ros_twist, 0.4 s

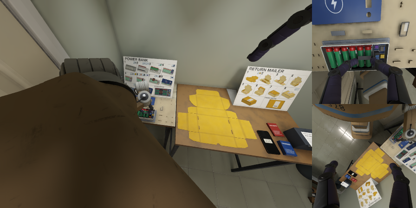R 278 58 600, 0 0 -100, 0 100 0, 126, tips 0 -74 146, 0 74 147. L 193 468 51, -1 0 -100, 78 -63 0, 29, tips 0 23 146, 0 -22 146. Base. Head 60 52. Camera 51 68 684, 30 53 -79, 87 -50 0

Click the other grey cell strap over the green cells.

right_twist: {linear: {x: 0.000, y: 0.000, z: 0.000}, angular: {x: 0.00, y: 0.00, z: 0.00}}
right_gripper: {position: 0.126}
right_thumb: {thumb_x: 0.000, thumb_y: 0.000, thumb_z: 0.000}
right_index: {index_x: 0.000, index_y: 0.000, index_z: 0.000}
left_twist: {linear: {x: -0.007, y: 0.055, z: 0.008}, angular: {x: 0.00, y: 0.00, z: -0.01}}
left_gripper: {position: 0.030}
left_thumb: {thumb_x: 0.000, thumb_y: 0.000, thumb_z: 0.000}
left_index: {index_x: 0.000, index_y: 0.000, index_z: 0.000}
cmd_vel: {linear: {x: 0.000, y: 0.000}, angular: {z: 0.000}}
head: {pan: 0.00, tilt: 0.00}
